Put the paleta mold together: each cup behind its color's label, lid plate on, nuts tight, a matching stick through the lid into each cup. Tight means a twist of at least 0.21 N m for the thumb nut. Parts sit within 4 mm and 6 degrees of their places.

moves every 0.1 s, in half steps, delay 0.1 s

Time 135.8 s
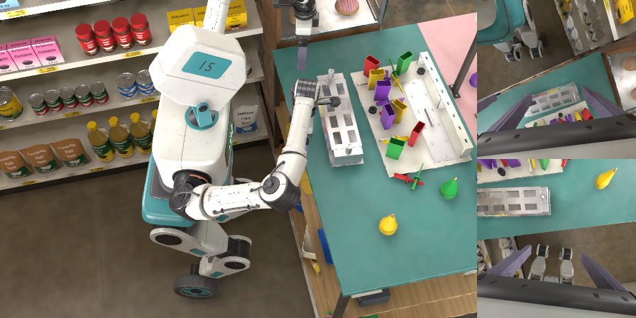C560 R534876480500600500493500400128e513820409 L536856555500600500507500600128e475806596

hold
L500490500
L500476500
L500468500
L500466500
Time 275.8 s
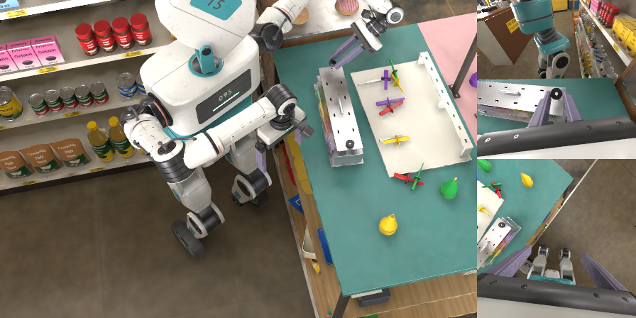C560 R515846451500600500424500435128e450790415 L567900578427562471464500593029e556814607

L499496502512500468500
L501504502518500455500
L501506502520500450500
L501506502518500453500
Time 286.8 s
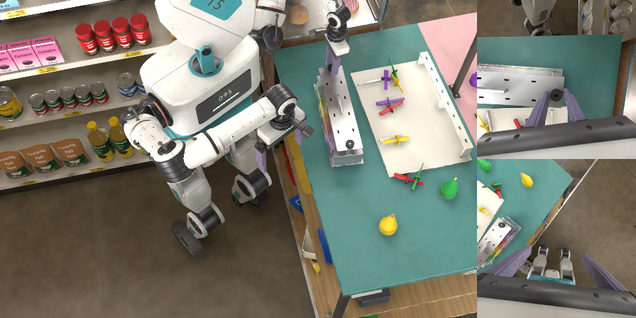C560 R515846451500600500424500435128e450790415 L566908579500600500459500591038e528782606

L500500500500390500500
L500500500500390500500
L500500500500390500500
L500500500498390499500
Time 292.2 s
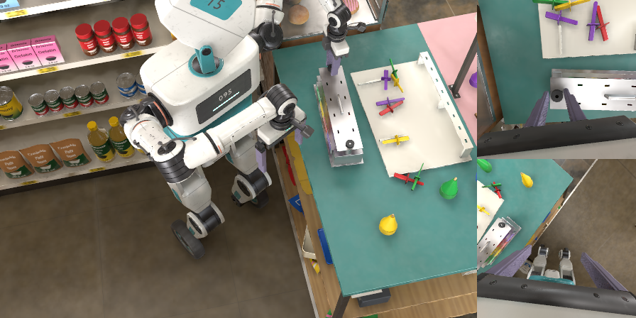C560 R515846451500600500424500435128e450790415 L566908579500600500538500408038e522793616

L500500500502390501500
L500500500500390500500e504492493
L501500498500390500500
L500500500500388500500
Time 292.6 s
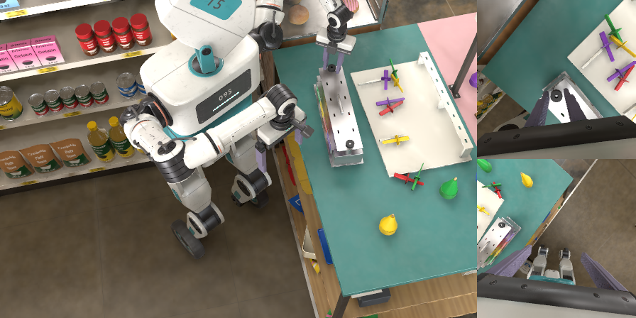C560 R515846451500600500424500435128e450790415 L566908579500600500594500467038e523791615

L500500500500388500500
L500500500500390500500e504492493
L498500499500390500500
L500500500500390500500
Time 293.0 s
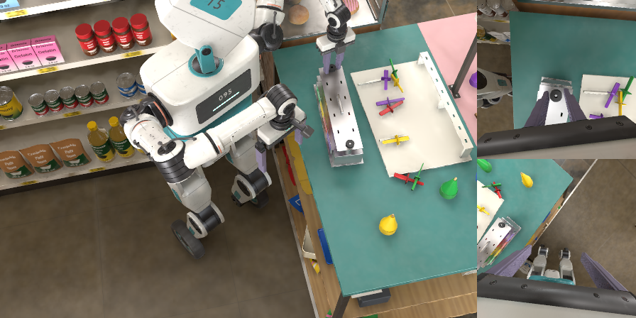C560 R515846451500600500424500435128e450790415 L566908579500600500587500549038e524788613

L500500500500390500500
L500500500499390502500
L500500500499390502500
L500500500500390500500
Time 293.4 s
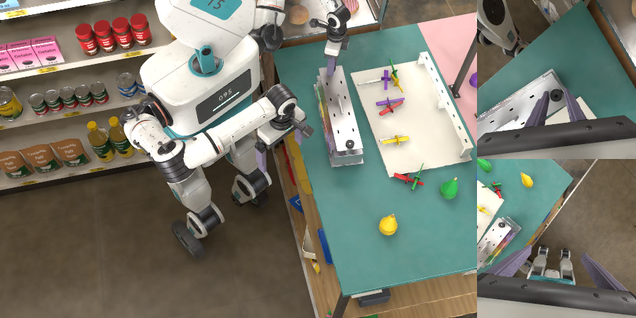C560 R515846451500600500424500435128e450790415 L566908579500600500521500598038e526785610

L500500500501390498500
L500500500500390500500
L500500500500390500500
L500500500500390500500
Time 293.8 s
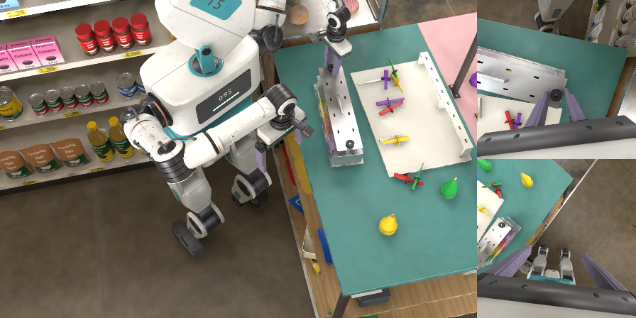C560 R515846451500600500424500435128e450790415 L566908579500600500441500580038e529781605

L501500498498390499500
L502500501500390500500
L500500500500390500500
L500500500500394500484
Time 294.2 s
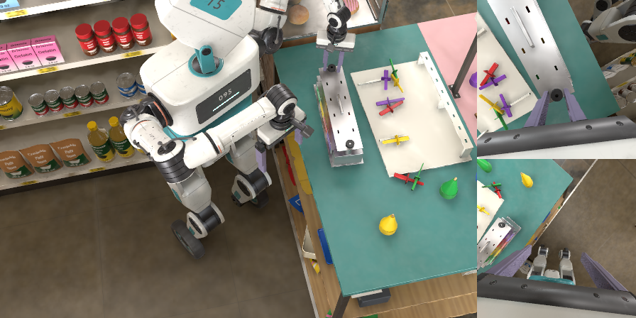C560 R515846451500600500424500435128e450790415 L566908579499600500400499509038e533777599

L500500500500428500500
L500500500500472500500e501498496
hold
hold
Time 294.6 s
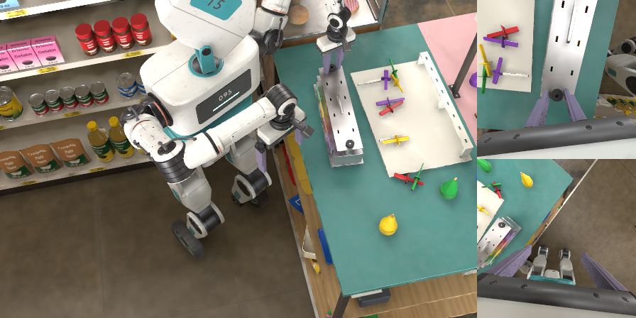C560 R515846451500600500424500435128e450790415 L566908579499600500410500457038e536774594

hold
hold
hold
L502500501
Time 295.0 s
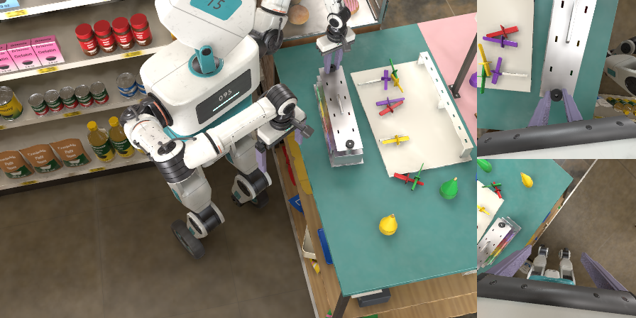C560 R515846451500600500424500435128e450790415 L566908579499600500410499457029e535774594

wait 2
L502500501501512498500
L502500501501528498500
L502500501500536500500
L502500501498536499500
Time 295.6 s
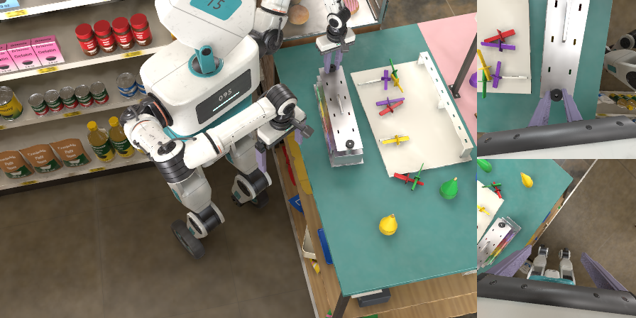C560 R515846451500600500424500435128e450790415 L566908579499600500406500466029e535774595

L502500501498536499500
L502500501500538500500
L502500501501562498500
L502500501501592498500
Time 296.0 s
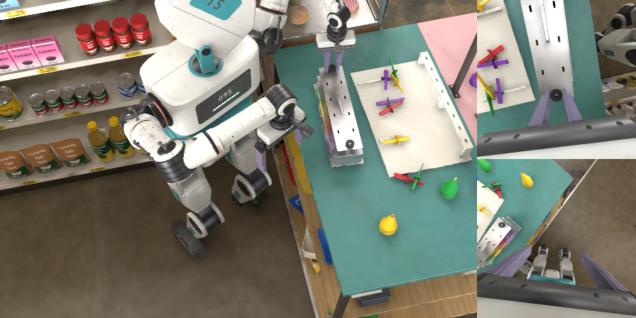C560 R515846451500600500424500435128e450790415 L566908579499600500400499494029e533776599

L502500501500606500500
L502500501500610500500
L500500500500610500500
L500500500500610500500
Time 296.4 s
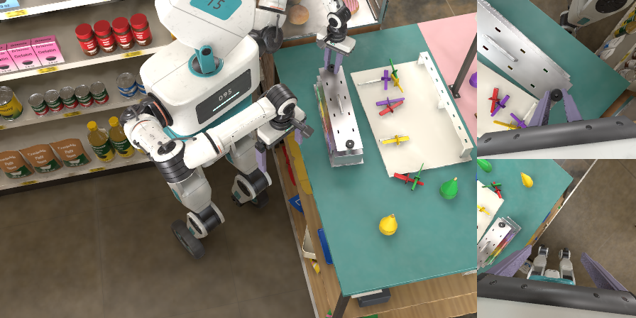C560 R515846451500600500424500435128e450790415 L566908579499600500424500565029e529781605

L500500500498610499500
L500500500498610499500
L499500502501610498500
L499500502501610498500
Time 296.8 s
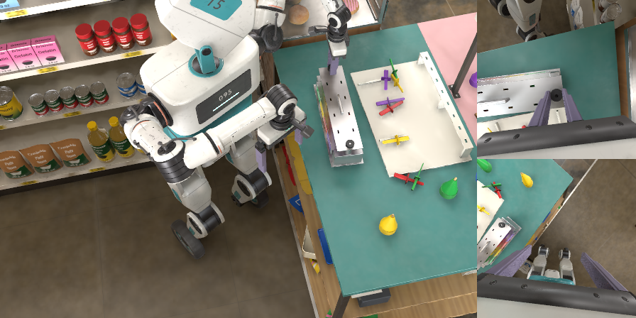C560 R515846451500600500424500435128e450790415 L566908578499600500498500600029e527785609

L499500502500610500500
L499500502500612500500
L499500502500612500500
L501500502500610500500
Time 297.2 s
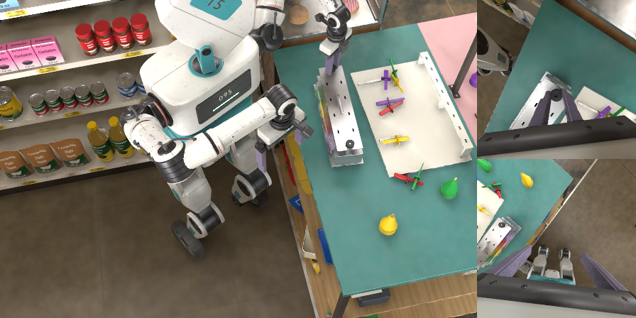C560 R515846451500600500424500435128e450790415 L566908578500600500574500568029e525788612

L501500502500610500500
L501500502500610500500e492516512
L501500502500610500500
L501500502500610500500
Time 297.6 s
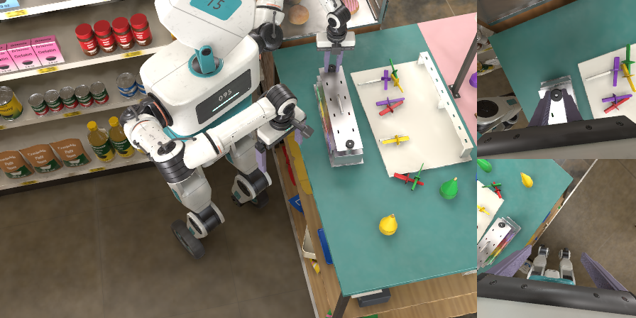C560 R515846451500600500424500435128e450790415 L566908578500600500599500490029e523791614

L501500502500610500500
L501500502501610498500
L501500502501610498500
L501500502500610500500e493512508
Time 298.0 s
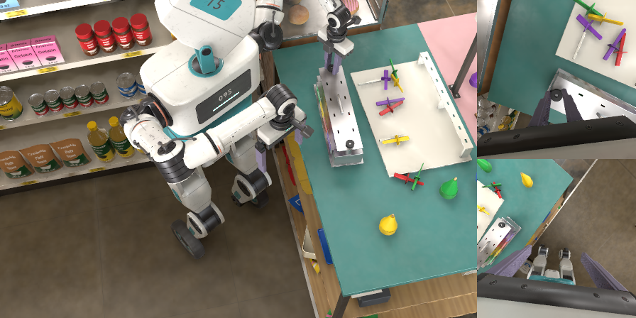C560 R515846451500600500424500435128e450790415 L566908578499600500558500419029e522793616

L501500502500610500500
L503500503500608500500
L502500501498572499500
L502500501498528499500
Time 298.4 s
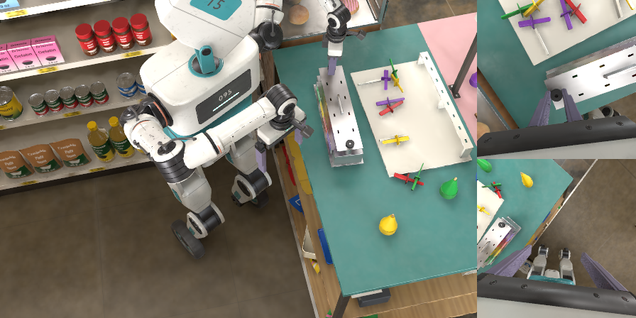C560 R515846451500600500424500435128e450790415 L566908578499600500479500402029e521795617

hold
hold
L502500501500498500510
L502500501500498500509
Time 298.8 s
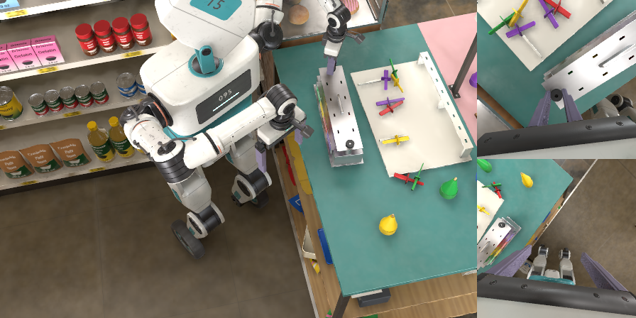C560 R515846451500600500424500435128e450790415 L566908578499600500466500406029e521795617

hold
hold
L500500500500496500500
L500500500500462500500
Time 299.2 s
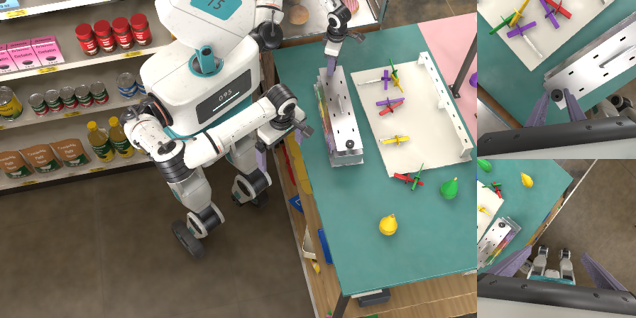C560 R515846451500600500424500435128e450790415 L566908579499600500467500406038e521795617

L500500500500418500500e498496499
L500500500500396500500
L500500500500390500500
L500500500500390500500
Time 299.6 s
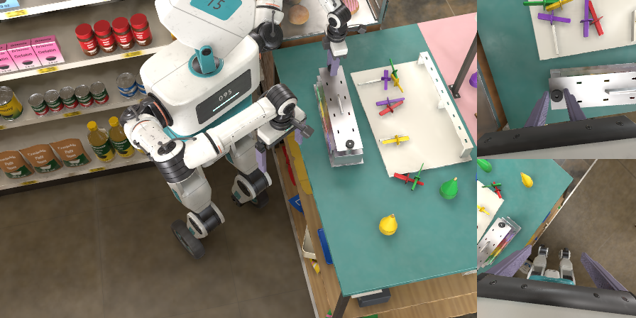C560 R515846451500600500424500435128e450790415 L566908579499600500528500404038e521794617

L500500500500390500500e503494497
L500500500500390500500
L500500500500390500500
L500500500502390501500
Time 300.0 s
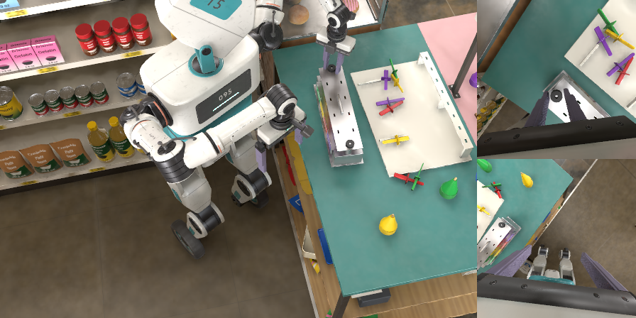C560 R515846451500600500424500435128e450789415 L566908579500600499591500458038e522792615

L500500500502390501500
L498500499500390500500e504494495
L500500500498390499500
L500500500500390500500
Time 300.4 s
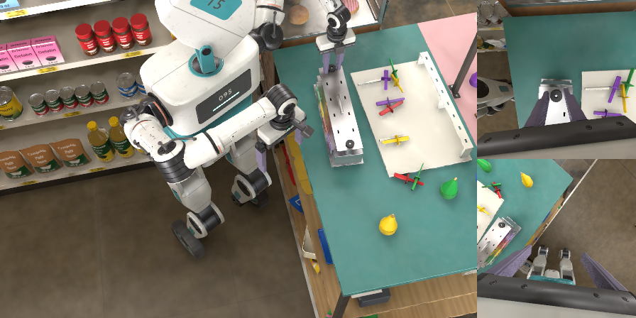C560 R515846451500600500424500435128e450789415 L566908579500600500592500539038e524789613

L500500500499388502500
L501500498500390500500
L500500500500390500500
L500500500500390500500
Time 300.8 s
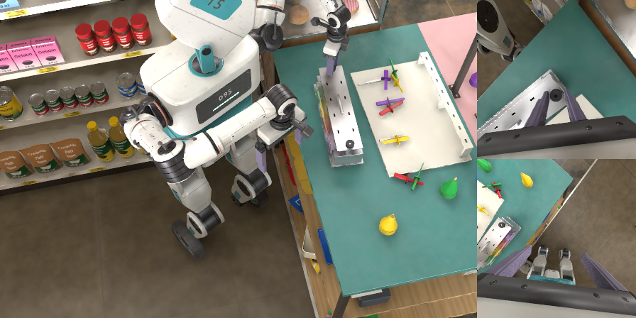C560 R515846451500600500424500435128e450789415 L566908579500600500531500595038e526786611

L500500500500390500500
L500500500500390500500
L500500500500390500500e507488485
L500500500500390500500
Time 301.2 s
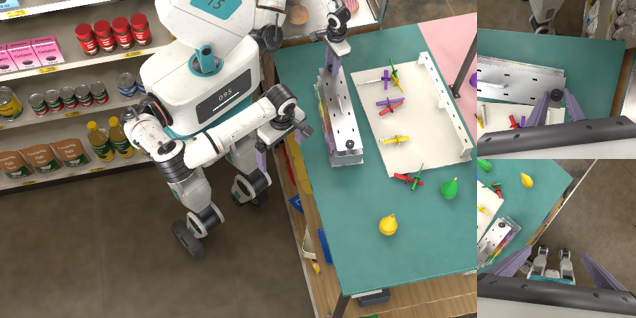C560 R515846451500600500424500435128e450789415 L566908579500600500450500586038e528783607

L500500500498390499500
L500500500500390500500
L500500500500390500500
L500500500500390500500
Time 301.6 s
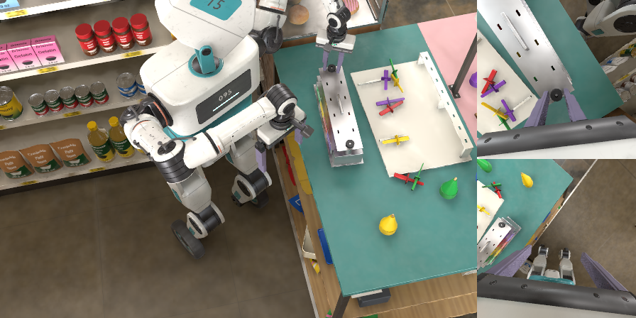C560 R515846451500600500424500435128e450790415 L566908579500600500402500520038e531779603

L500500500500392500484
L500500500500428500500
L500500500500472500500
hold
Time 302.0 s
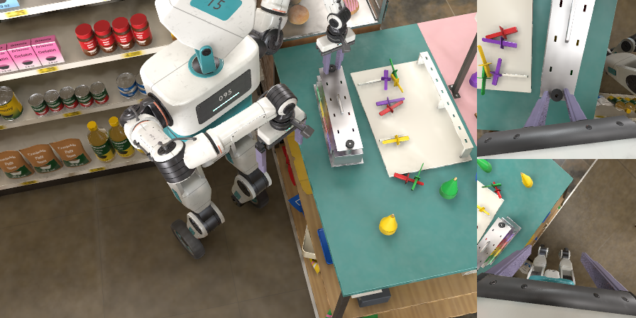C560 R515846451500600500424500435128e450790415 L566908579499600500410500457038e534775596

hold
hold
L502500501
hold
L502500501501504498500
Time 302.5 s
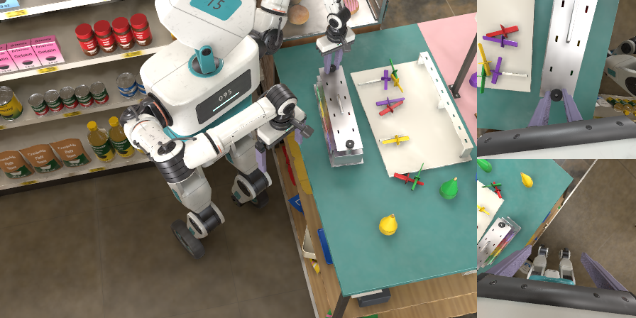C560 R515846451500600500424500435128e450790415 L566908579499600500410499456029e535775596

L502500501498538499500
L502500501498582499500
L502500501501606498500
L502500501501612498500
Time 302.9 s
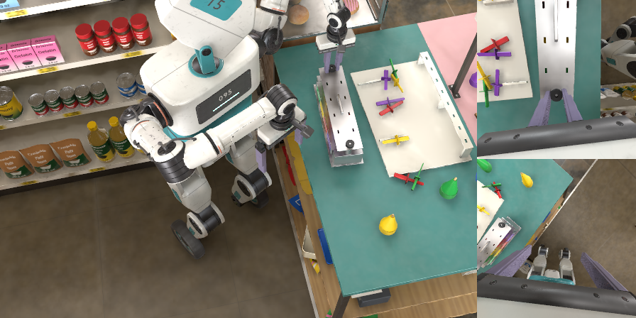C560 R515846451500600500424500435128e450790415 L566908579499600500401499486029e532777599

L502500501500610500500
L500500500500610500500
L500500500500610500500
L500500500500610500500
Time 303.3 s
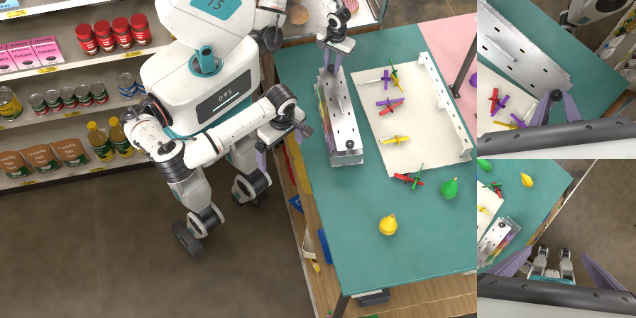C560 R515846451500600500424500435128e450790415 L566908579500600500424500565029e529782605

L500500500500610500500
L500500500500610500500
L499500502500610500500
L499500502500610500500
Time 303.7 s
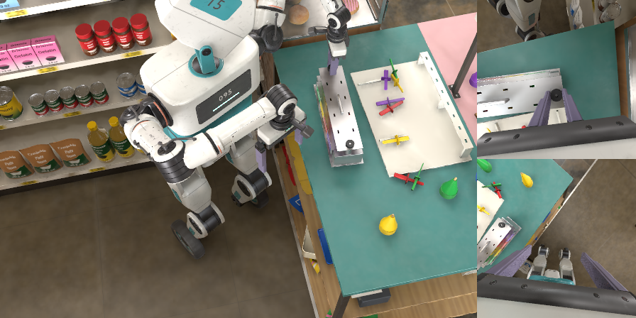C560 R515846451500600500424500435128e450790415 L566908578500600500498500600029e527785609

L499500502500610500500
L499500502500610500500
L499500502500612500500
L499500502500612500500e489518515
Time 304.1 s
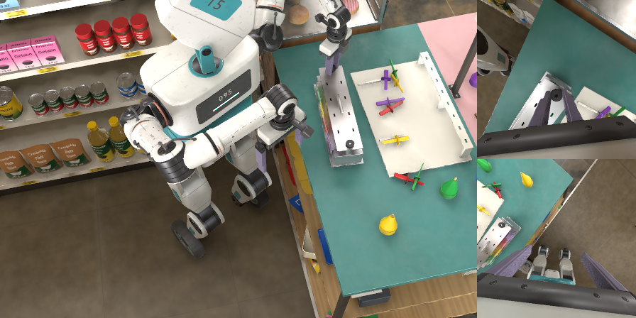C560 R515846451500600500424500435128e450790415 L566908578500600500573500568029e525788612

L501500502500610500500
L501500502500610500500
L501500502500610500500
L501500502500610500500
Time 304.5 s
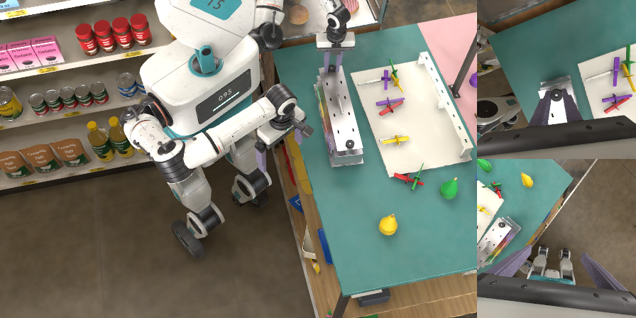C560 R515846451500600500424500435128e450790415 L566908578500600500599500489029e523791614

L501500502500610500500
L501500502500610500500e493512508
L501500502500610500500
L503500503500610500500
